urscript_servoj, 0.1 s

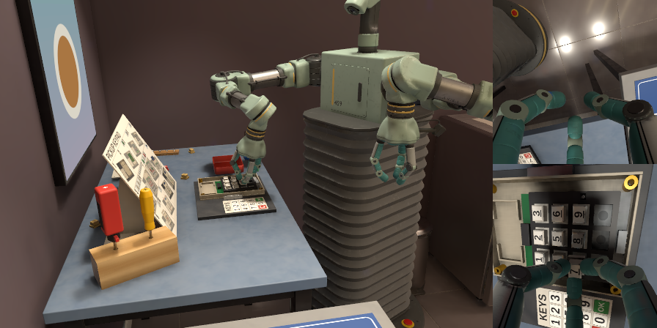R joints 86 21 -96 109 -146 120 101, 467 -95 919, 15 -23 -96, -57 77 -27, 12, tips 0 -14 145, 13 8 145, -12 6 146. L joints 82 78 -64 127 -129 134 81, 342 384 1048, 0 0 -100, 17 99 0, 25, tips 0 20 147, 18 -10 147, -18 -10 147. Torso joints 383. Base. Camera 1149 978 1446, -51 -79 -35, -83 55 -4
servoj([1.4974, 0.3643, -1.6723, 1.9049, -2.5546, 2.0953, 1.7679]) # right
rq_move(233) # right
set_thumb([0.000, -0.014, 0.145]) # right
set_index([0.013, 0.008, 0.145]) # right
set_middle([-0.012, 0.006, 0.146]) # right
servoj([1.4291, 1.3593, -1.1085, 2.2165, -2.2594, 2.3325, 1.4114]) # left
rq_move(210) # left
set_thumb([0.000, 0.020, 0.147]) # left
set_index([0.018, -0.010, 0.147]) # left
set_middle([-0.018, -0.010, 0.147]) # left
set_torso([0.383])
set_base([0.000, 0.000, 0.0000])

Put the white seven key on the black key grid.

servoj([1.5245, 0.3388, -1.7380, 1.9130, -2.5581, 2.0705, 1.8285]) # right
rq_move(255) # right
set_thumb([0.001, -0.003, 0.140]) # right
set_index([0.001, -0.003, 0.137]) # right
set_middle([-0.008, 0.003, 0.143]) # right
servoj([1.4301, 1.3593, -1.1087, 2.2164, -2.2593, 2.3331, 1.4107]) # left
set_thumb([0.000, 0.021, 0.147]) # left
set_middle([-0.017, -0.010, 0.147]) # left
set_base([0.000, 0.000, -0.0003])
